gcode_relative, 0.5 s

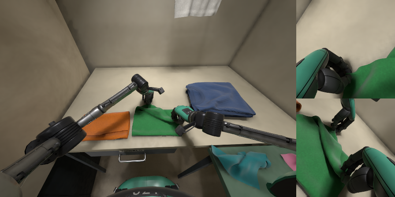R 393 -166 888, 15 4 -99, 95 29 15, 0, tips 18 46 120, 21 62 126, 4 59 125, -13 54 122, -28 56 109. L 544 -29 862, -16 8 -98, -88 44 17, 0, tips 18 -45 122, 22 -59 126, 4 -53 123, -13 -52 122, -27 -54 110. Base. Head -3 41. Camera 119 -4 1344, 70 -4 -72, -5 -100 0

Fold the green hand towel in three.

T2 G91 G1 X-29.3 Y7.2 Z39.6 A-1.9 B-4.3 C0.1 S0.0
T2 M100 (thumb) 0.2 -1.2 -0.4
T2 M100 (index) -0.5 1.9 -0.8
T2 M100 (middle) -0.1 1.1 0.2
T2 M100 (ring) 0.0 1.1 0.0
T2 M100 (little) 0.1 2.8 0.0
